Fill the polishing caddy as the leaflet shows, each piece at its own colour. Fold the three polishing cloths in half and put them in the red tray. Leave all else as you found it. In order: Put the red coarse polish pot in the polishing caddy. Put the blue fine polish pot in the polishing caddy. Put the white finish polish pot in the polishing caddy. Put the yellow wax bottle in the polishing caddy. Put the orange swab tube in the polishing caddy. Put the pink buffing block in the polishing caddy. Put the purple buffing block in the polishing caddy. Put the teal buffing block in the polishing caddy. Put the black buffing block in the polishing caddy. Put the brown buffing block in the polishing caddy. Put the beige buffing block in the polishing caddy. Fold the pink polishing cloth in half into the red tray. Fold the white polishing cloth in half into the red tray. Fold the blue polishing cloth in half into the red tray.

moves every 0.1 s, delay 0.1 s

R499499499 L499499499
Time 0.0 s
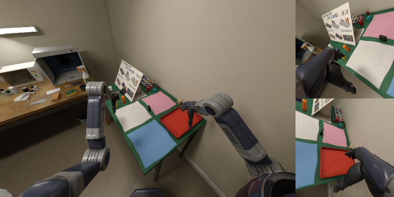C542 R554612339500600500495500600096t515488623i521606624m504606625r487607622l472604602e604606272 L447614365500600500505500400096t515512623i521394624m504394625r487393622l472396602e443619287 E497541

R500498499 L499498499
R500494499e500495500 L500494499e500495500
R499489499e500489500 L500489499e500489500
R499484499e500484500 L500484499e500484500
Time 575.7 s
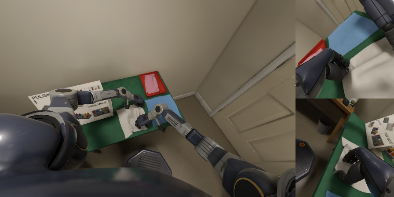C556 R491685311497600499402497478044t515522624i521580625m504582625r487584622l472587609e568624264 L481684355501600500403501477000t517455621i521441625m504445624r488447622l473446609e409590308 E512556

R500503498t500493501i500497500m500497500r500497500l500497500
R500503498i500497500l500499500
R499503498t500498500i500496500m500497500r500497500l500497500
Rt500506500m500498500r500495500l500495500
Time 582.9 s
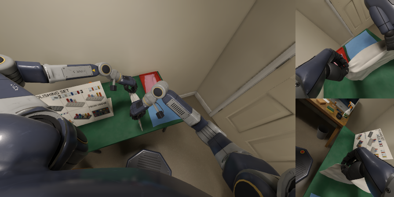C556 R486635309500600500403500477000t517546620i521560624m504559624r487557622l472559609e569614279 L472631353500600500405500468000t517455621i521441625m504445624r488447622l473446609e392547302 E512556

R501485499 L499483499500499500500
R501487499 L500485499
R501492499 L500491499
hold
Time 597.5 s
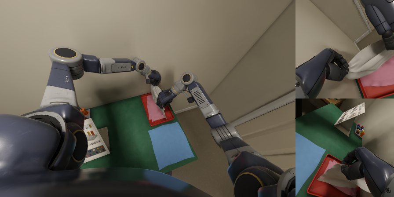C556 R525643331500600500403500476000t517546620i521560624m504559624r487557622l472559609e582611275 L511638374497600508406500466000t517455621i521441625m504445624r488447622l473446609e425557326 E512556

R494502497 L493502497
R497501498 L496501498
R499500498
hold
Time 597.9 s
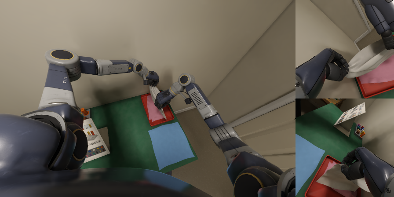C556 R522644330500600499403500476000t517546620i521560624m504559624r487557622l472559609e582612275 L508639374497600508406500466000t517455621i521441625m504445624r488447622l473446609e423558325 E512556

hold
hold
hold
R500502499 L501501499
R500504500 L502504499
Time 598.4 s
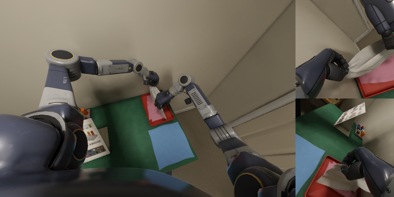C556 R522644330500600500403500476000t517546620i521560624m504559624r487557622l472559609e581612275 L508639374497600508406500466000t517455621i521441625m504445624r488447622l473446609e423558325 E512556

R500505500 L502506499
R499506499501499501500 L502507500
R498507498 L501508499
R499507498 L500509498
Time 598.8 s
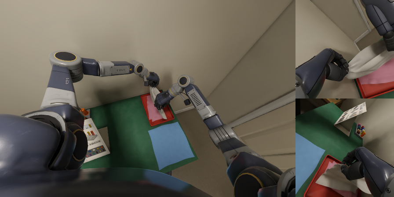C556 R522647330499600500403499475000t517546620i521560624m504559624r487557622l472559609e581613274 L509643374497600508406500466000t517455621i521441625m504445624r488447622l473446609e424560325 E512556

R498506498 L499508499
R497506498 L499507499
R497505498 L498506498
R497504498 L498505498
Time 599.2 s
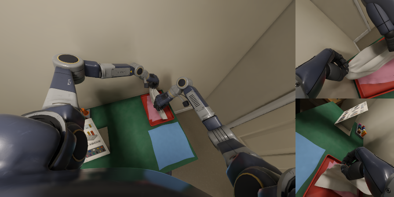C556 R521650330499600500403499476000t517546620i521560624m504559624r487557622l472559609e580614274 L508646374497600508406500466000t517455621i521441625m504445624r488447622l473446609e425563325 E512556

hold
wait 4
R501499499
hold
hold
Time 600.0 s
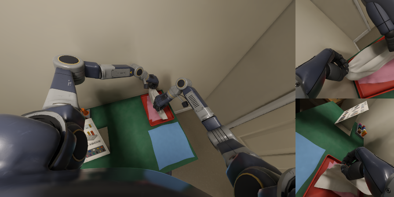C556 R520651330499600500403499476000t517546620i521560624m504559624r487557622l472559609e580614273 L508647374497600508406500466000t517455621i521441625m504445624r488447622l473446609e424563325 E512556

hold
R498502498 L498502498
R497504497 L495504497
R496505497 L494505496
R495505497 L494505496
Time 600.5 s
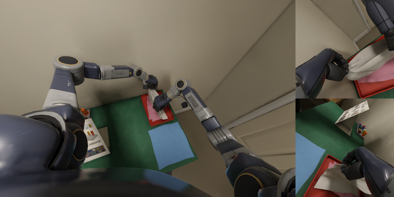C556 R519652329499600500403499476000t517546620i521560624m504559624r487557622l472559609e579615273 L506648373497600508406500466000t517455621i521441625m504445624r488447622l473446609e423564325 E512556

R495505497500500499500 L494505496
R495506497 L494506497
R495507497 L493507497499500500500
R495507496 L492507496
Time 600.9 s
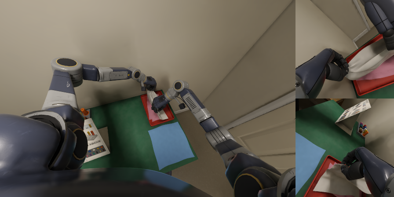C556 R517655329500600500403500476000t517546620i521560624m504559624r487557622l472559609e578615273 L504651372497600508406500466000t517455621i521441625m504445624r488447622l473446609e421566324 E512556

R495508496 L492507496
R495509497 L492508496
R494509497 L491509496
R493510497 L490510495
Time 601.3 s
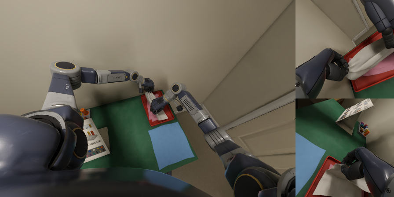C556 R515659328500600500403500476000t517546620i521560624m504559624r487557622l472559609e577616272 L500655371497600507406500466000t517455621i521441625m504445624r488447622l473446609e418568322 E512556

R493511496 L488511495
R493511496 L489511495
R494511497 L492511496
R495512497 L495512497
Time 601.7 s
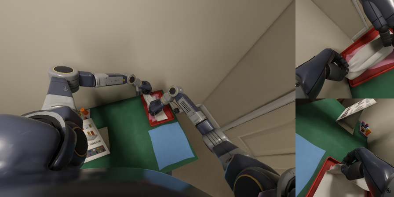C556 R512664327500600500403500476000t517546620i521560624m504559624r487557622l472559609e575618271 L495661369497600507406500466000t517455621i521441625m504445624r488447622l473446609e416572320 E512556

R497512498 L500513499
R501512498 L504513500
R504511500 L508513501
R507510501 L509512501
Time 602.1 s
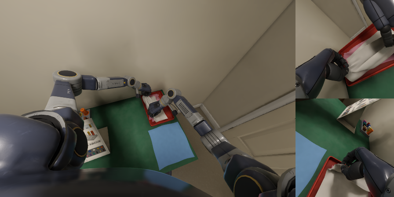C556 R511669326500600500403500476000t517546620i521560624m504559624r487557622l472559609e574618270 L496666370497600507406500466000t517455621i521441625m504445624r488447622l473446609e417576320 E512556

R507509501 L509510501
R507508501 L508509501
R507507501 L508508501
R507506501 L508507501
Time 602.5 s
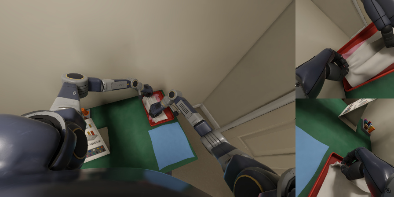C556 R514673327500600500403500476000t517546620i521560624m504559624r487557622l472559609e574619270 L499671371497600507406500466000t517455621i521441625m504445624r488447622l473446609e421580320 E512556

R507506501 L507507501
R507505501 L507506501
R507504501 L507505501501500500500
R506503501e503496504 L507504501
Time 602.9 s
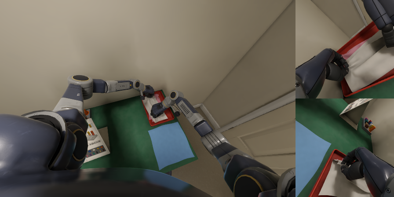C556 R517676328500600500403500476000t517546620i521560624m504559624r487557622l472559609e574619270 L503674372497600507406500466000t517455621i521441625m504445624r488447622l473446609e425583321 E512556

R506503501 L506503501
R506503501 L506503500
L504502500
hold
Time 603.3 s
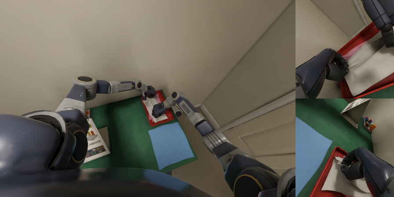C556 R519678329500600500403500476000t517546620i521560624m504559624r487557622l472559609e575618270 L505676373497600508406500466000t517455621i521441625m504445624r488447622l473446609e428585321 E512556

hold
L500499498
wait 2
R501500499 L502500500
R502501499 L504502500
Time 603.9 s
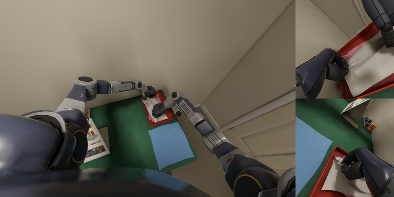C556 R519678329500600500403500476000t517546620i521560624m504559624r487557622l472559609e575618270 L505676373497600508406500466000t517455621i521441625m504445624r488447622l473446609e429585321 E512556

R503502499499501500500 L506503500
R503502499 L506503501
R502501499 L505503501
R501501499 L505502499
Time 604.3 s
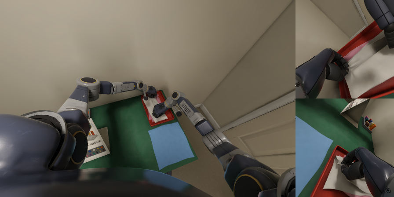C556 R520679329500600499403500476000t517546620i521560624m504559624r487557622l472559609e575618270 L508678374497600508406500466000t517455621i521441625m504445624r488447622l473446609e432587321 E512556

L502501499
hold
L500499499
hold
R501499499t500509497
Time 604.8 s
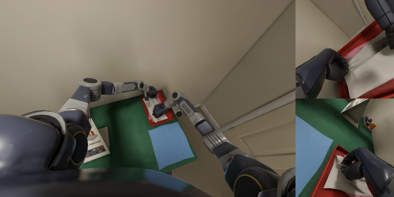C556 R520679329500600499403500476000t517546620i521560624m504559624r487557622l472559609e575618270 L508679374497600508406500466000t517455621i521441625m504445624r488447622l473446609e433588321 E512556

Rt500503499i499494498m500499500r500502500l500502500 L501499499t500494498i499509498m500501500r500499500l499498500
R502499500t499492503i499500500m500503501r500506500l500506500 L502499499t499505501i500502499m500496500r500494500l499493500
R503499500t498483504i500505501m500506501r500509500l500508500 L503499499t498512503i500497500m500493501r500491500l500494500
Rt498483504m500505501r500506500 Lt498513503m500494501l500493500
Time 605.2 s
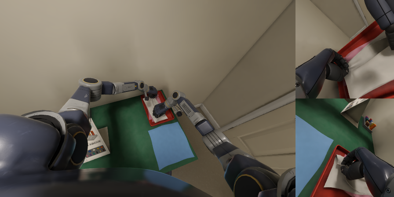C556 R521679329500600499403500476002t516543622i521560624m504560624r487560622l472562609e575618270 L509679374497600508406500466000t516457622i521443625m504444624r488444621l472442609e433588321 E512556

R503500499t499486502i500508501m500506501r500507500l500507500 L503499500t499513502i500493501m500493501r500493500l500493500
R504500499t500494500i500503500m500502500r500502500l500503500 L503499500t500507501m500496501l500494500
R504499499t500494500i500505500m500506500r500506500l500506500 L503499500t500506500i500495500m500495500r500495500l500494500
R503498499t500498500i500502500m500503500r500502500l500502500 L503498500t500503500
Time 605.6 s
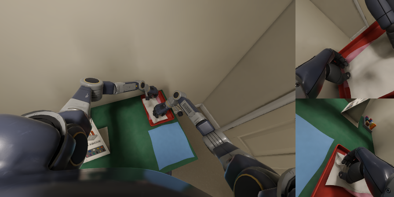C556 R523679330500600499403500476026t515526624i521567625m504567625r487568622l472570609e576618270 L510679374497600508406500466021t515471624i521436626m504435625r488435621l472433609e435588322 E512556

R502498500t500494500i500506500m500506500r500506500l500506500 L503498499t500505500i500495500m500495500r500495500l500495500
R502498499t500497500i500503500m500503500r500503500l500503500 L502497499t500503500i500497500m500497500
R503498499t500494500i500506500m500506500r500506500l500506500 L502497500t500505500i500495500m500495500r500495500l500495500
R503497499t500497500i500503500m500503500r500503500l500503500 L503497500i500497500m500497500
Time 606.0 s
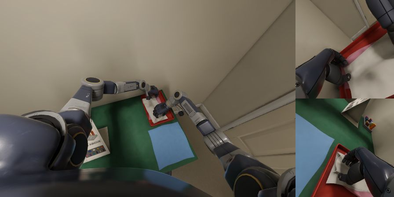C556 R524678330500600499403500476035t515522624i521572625m504572625r487573622l472575609e576618270 L511678375497600508406500466029t515475624i521431625m504431625r488431622l472429609e435587322 E512556

R504496500t500494500i500505500m500505500r500505500l500505500 L503496499t501505500i500495500m500495500r500495500l500495500
R504494500t500497500i500503500m500502500r500502500l500502500 L503494499
R504492499t500494500i500505500m500505500r500505500l500505500 L502491499
R504490498t500497500i500503500m500503500r500503500l500503500 L502489498t500501500
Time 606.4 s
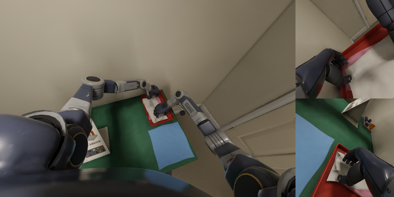C556 R525676330500600499403500476045t515517624i521577625m504577625r487577622l472579609e577618269 L513676375497600508406500466039t515480624i521426625m504426625r487425622l472424609e436586323 E512556

R503488498t500496500i500504500m500504500r500504500l500504500 L502487499
R502487498 L502486498
R502487499 L501486498
R502488499 L500488497
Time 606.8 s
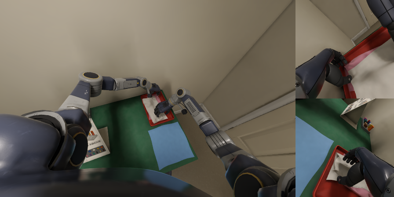C556 R527671330500600499403500476054t514513624i521581625m504581625r487582622l472584609e579618269 L513670375497600508406500466040t515480624i521426625m504426625r487425622l472423609e435581324 E512556

L500493498
R500497499
hold
hold
R500502498504499501500
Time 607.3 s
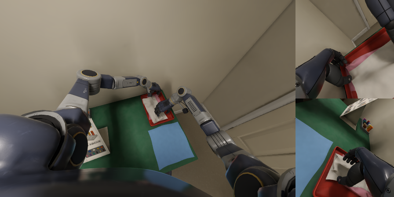C556 R527669330500600499403500476054t514512624i521581625m504581625r487582622l472584609e579617269 L514669375497600508406500466040t515480624i521426625m504426625r487425622l472423609e434579325 E512556

R500505497509499502500t501501500i500499500m500499500l500499500
R501508496512499504500
R502509496514498504500t500502500r500499500
R502510496515498504500t500501500i500499500l500499500
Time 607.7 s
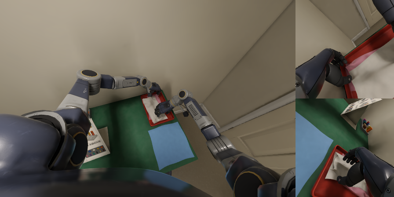C556 R527671329497599510403499475053t515513624i521581625m504581625r487582622l472583609e579621263 L514669375497600508406500466040t515480624i521426625m504426625r487425622l472423609e434579325 E512556

R501509496515499504500
R500507497513499503500i500499500m500499500
R500506497510499502500
R500503498506499501500
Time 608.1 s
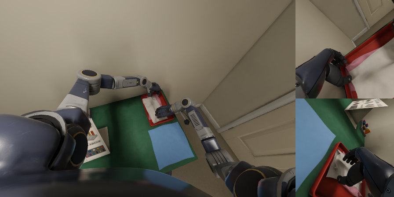C556 R527675329491594532404500473051t515514624i521580625m504580625r487581622l472582609e576626250 L513669375497600508406500466040t515480624i521426625m504426625r487425622l472423609e434579325 E512556

R500501499e503500499
hold
hold
hold
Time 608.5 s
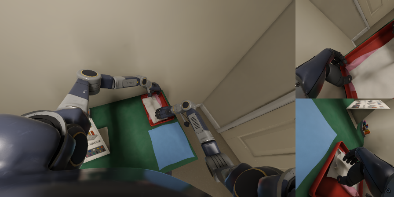C556 R527676329490593537404500472051t515514624i521580625m504580625r487581622l472582609e575627248 L514669375497600508406500466040t515480624i521426625m504426625r487425622l472423609e434579325 E512556

R500501498498500500500r500498500l500498500
R500503498497500499500t500507500i500496500m500498500r500496500l500497500
R500504498496500499500t500503500i500497500m500497500
R500504498496499499500t501511498i500494499m500496499r500496500l500497500
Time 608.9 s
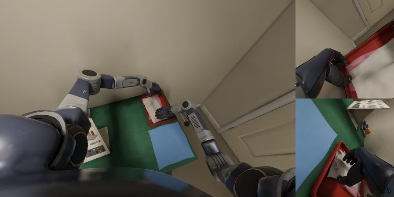C556 R527676329490593534404500472049t515515624i521579625m504579625r487579622l472581609e576627249 L514669375497600508406500466040t515480624i521426625m504426625r487425622l472423609e434579325 E512556

R500503499497499499500t500501500i500498500m500497500
R500503498497500499500t500508499i500495500m500498500r500497500l500496500
R500504498496500499500t499498501i500499501m500498501
R500504498496500499500t500508499i500496500m500498500r500497500l500497500
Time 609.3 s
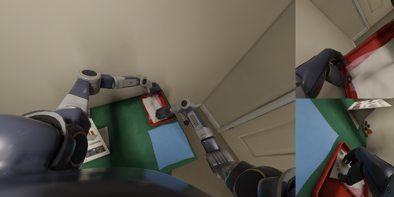C556 R527678328491595529404500471038t515522624i521574625m504575625r487575622l472577609e577626252 L514669375497600508406500466040t515480624i521426625m504426625r487425622l472423609e434579325 E512556

R500503498497500499500t500499501i500499500m500497500
R500503498497499499500t501508499i500494499m500497499
Rt500496501i500500499m500498500
R499500499i500501500
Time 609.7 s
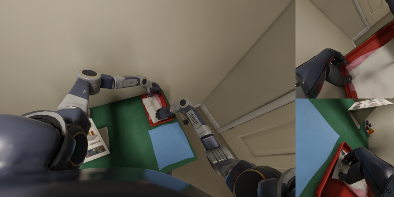C556 R527680328493597523404500471029t516527624i521569625m504572625r487572622l472575609e577624255 L514669375497600508406500466040t515480624i521426625m504426625r487425622l472423609e434579325 E512556

hold
hold
R501500499t500502500i500498500m500498500r500497500l500497500
Rt500506499i500498500m500499500r500494500l500494500
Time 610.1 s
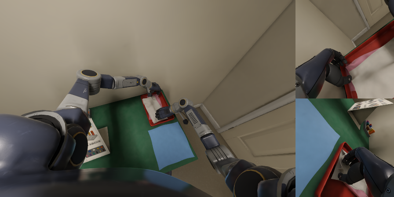C556 R527680328493597523404500470034t515522625i521572625m504571625r487572622l472574609e577624255 L514669375497600508406500466040t515480624i521426625m504426625r487425622l472423609e434579325 E512556

R502499499t500504500i500497500m500497500r500496500l500497500
R502499499t500503499i500499500m500499500r500495500l500495500
Rt500506499i500497500m500498500
R501500500t500504500i500496500m500495500r500495500l500494500
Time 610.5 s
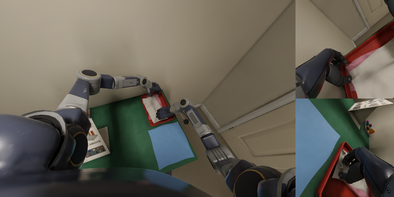C556 R528680328493597523404500471027t515527624i521569625m504569625r487566622l472569609e577624255 L514669375497600508406500466040t515480624i521426625m504426625r487425622l472423609e434579325 E512556

R502499500i500496500
Rt500502501i500495500m500495500r500495500l501495500
R501499500t500503500i500495500m500495500
R501500500t500504500i500495500m500495500r500495500l500496500
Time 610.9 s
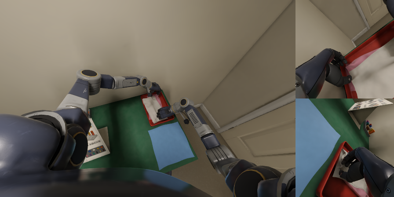C556 R528680328493597523404500471017t515531624i521564625m504564625r487561622l472563609e578624255 L514669375497600508406500466040t515480624i521426625m504426625r487425622l472423609e434579325 E512556

R501500499t500505500i500495500m500495500
R502499499i500495500m500495500r500494499l500494500
Rt500504500i500495500m500495500r500494499l500494500
Rt499505500i500495500m500494500r500494500l500494500
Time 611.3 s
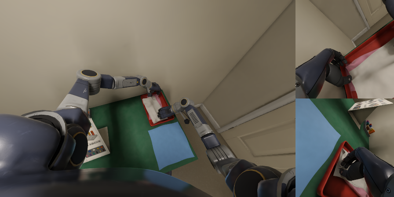C556 R529680328493597523404500470005t516537625i521557625m504556626r487554621l472557610e578624255 L514669375497600508406500466040t515480624i521426625m504426625r487425622l472423609e434579325 E512556

R501500499t499505500i500495500m500494500r500495500l500494500
Rt500505500i500494500m500494500r500495500l500494500
Rt500506500i500494500m500494500
Rt500507499i500493498
